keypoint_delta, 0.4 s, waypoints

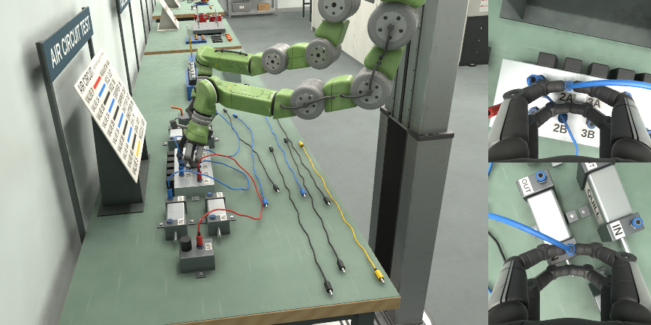R -190 661 1724, -10 91 -39, -97 -1 23, 8, tips 19 -11 129, 18 13 130, -18 5 131, -18 -5 131. L -213 657 1347, -38 92 -12, -30 0 96, 7, tips 19 10 130, 18 -13 131, -18 -5 130, -18 5 130. Base. Camera 709, -2 44 90, 100 4 0

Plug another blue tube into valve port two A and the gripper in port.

R499503500497501500506501498t500499500i500500500m500500500r500500500 L500506500503499492499499506t500500498i500506496m500499497r500501497 B500500500
